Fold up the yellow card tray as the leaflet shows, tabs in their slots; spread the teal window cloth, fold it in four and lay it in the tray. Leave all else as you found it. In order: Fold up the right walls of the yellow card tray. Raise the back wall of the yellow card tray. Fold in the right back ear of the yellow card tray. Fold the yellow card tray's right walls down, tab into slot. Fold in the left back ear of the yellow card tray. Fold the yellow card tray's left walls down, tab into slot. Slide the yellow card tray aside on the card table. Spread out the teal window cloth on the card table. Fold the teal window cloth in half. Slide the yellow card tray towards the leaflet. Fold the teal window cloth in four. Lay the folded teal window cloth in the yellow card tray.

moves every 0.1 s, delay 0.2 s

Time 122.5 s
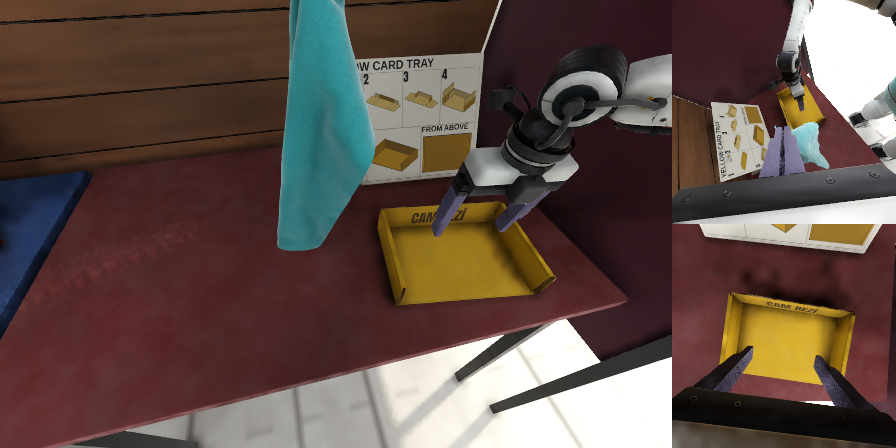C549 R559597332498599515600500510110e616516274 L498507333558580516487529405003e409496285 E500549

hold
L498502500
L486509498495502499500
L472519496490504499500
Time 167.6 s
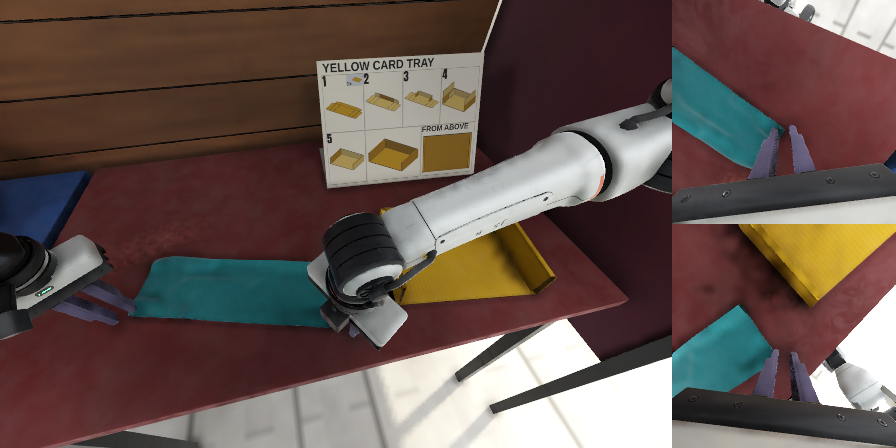C549 R505616297500599514571509430020e576528302 L403616301501599513427510433020e361537231 E500549

R536478524500484498500 L502487505497508501500
R541483526500481497500 L502493505497508501500
R541483527501480497500e539490479 L503494505497508500500
R542483527501480497500 L503495505498509500500
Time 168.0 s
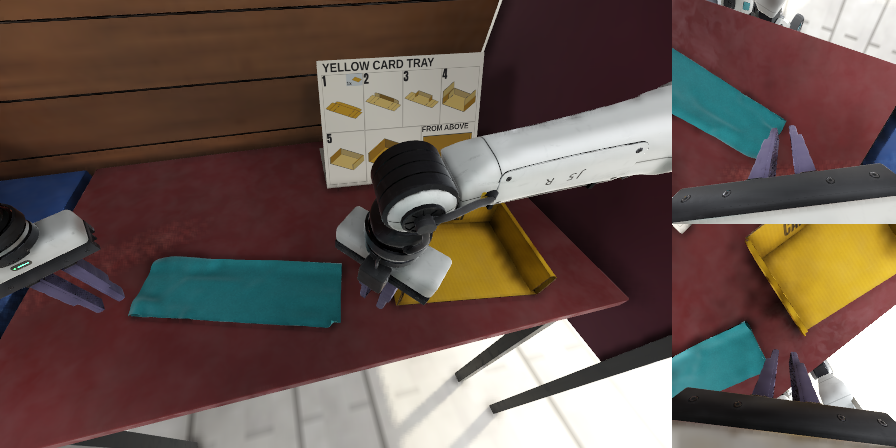C549 R519605306500599512585507447020e592523295 L403608303501600508420505440020e361535235 E500549

R542484527501481497500 L502495504498509501500
R542484527501481497500 L502495504498509501500
R542484527501480497500 L502495505498509501500
R540484526501481497500 L502494505498509500500
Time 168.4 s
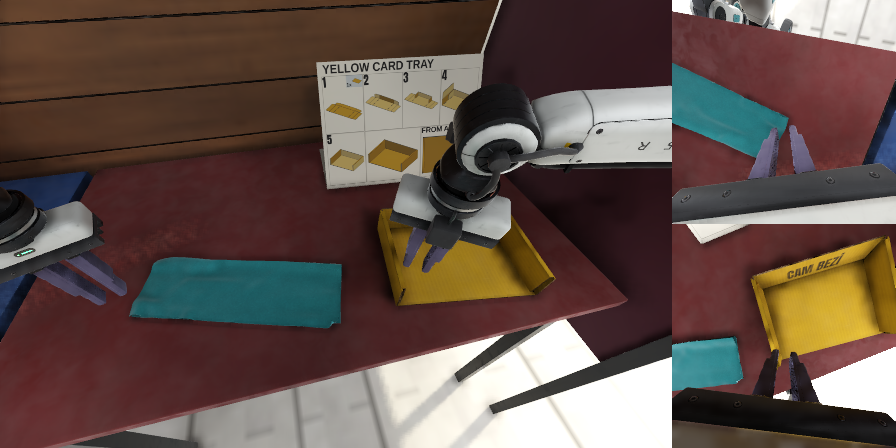C549 R537598318499599513597504474020e608521284 L404607305501600505413503451020e362534240 E500549

R538485525501482497500 L503494506498510500500e503493510
R534487522501484498500 L504494507498513499500e504490512
R528489518501487498500 L505494510499518499500e504494513
R517493511501492498500 L508494515500526497500e504494513
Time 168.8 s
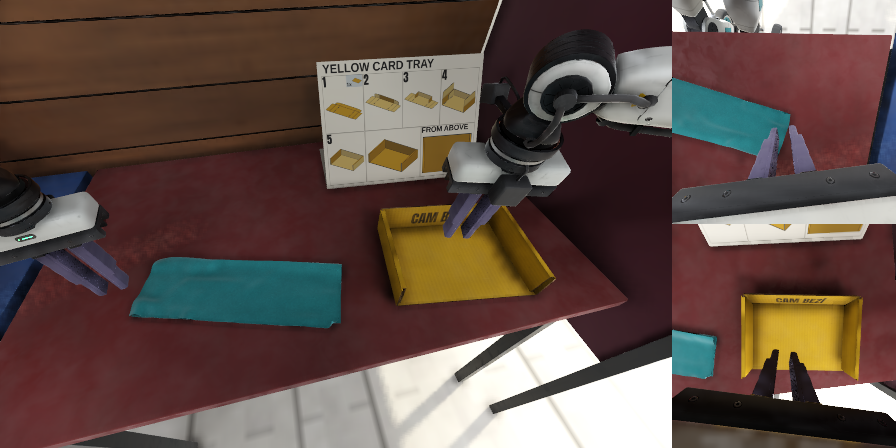C549 R554591329498599514600502502020e617522276 L406604308502600501406502467020e363530245 E500549

R507497505501496499500 L510494517500531494500e505494515
R502499502 L507495513501521496500
hold
R500500500 L500500501500501500500
